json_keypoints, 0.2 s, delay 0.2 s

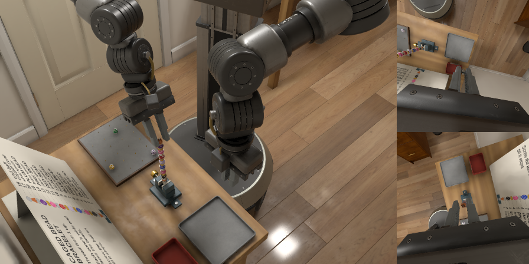R 555 87 244, 19 36 -91, 88 -47 0, 18. L 609 281 277, 0 -1 -100, 40 92 -1, 11. Base. Camera 1091 430 1045, -57 -26 -78, -41 91 0
{"right": {"points": [532.1, 44.1, 353.2, 538.1, 96.1, 243.6, 571.6, 78.3, 243.5]}, "left": {"points": [609.4, 281.7, 397.3, 615.5, 295.0, 277.2, 603.3, 267.1, 277.3]}, "base": [0.0, 0.0, 0.000]}

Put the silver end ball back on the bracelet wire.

{"right": {"points": [531.0, 41.6, 353.9, 533.9, 95.3, 244.2, 573.8, 74.1, 244.2]}, "left": {"points": [609.5, 281.8, 397.3, 613.5, 290.4, 277.2, 605.4, 271.8, 277.3]}}
